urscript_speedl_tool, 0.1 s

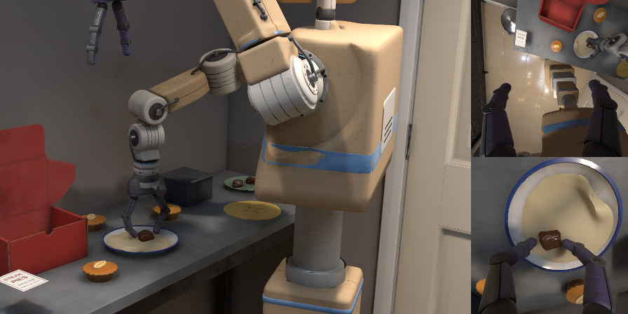R -197 653 1735, -1 100 0, -85 -1 -53, 41, tips 0 -30 146, 0 28 146. L -233 189 1448, -1 100 1, 30 0 95, 126, tips 0 75 146, 0 -74 147. Base. Camera 681, 1 26 97, 100 -3 0

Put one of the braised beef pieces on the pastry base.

speedl(in_tool([-0.042, -0.077, -0.126, 0.01, -0.04, 0.13]), a=5) # right
rq_move(143) # right
set_thumb([0.000, 0.000, 0.000]) # right
set_index([0.000, 0.000, 0.000]) # right
speedl(in_tool([0.000, 0.000, 0.000, 0.00, 0.00, 0.00]), a=5) # left
rq_move(0) # left
set_thumb([0.000, 0.000, 0.000]) # left
set_index([0.000, 0.000, 0.000]) # left
set_base([0.000, 0.000, 0.00])
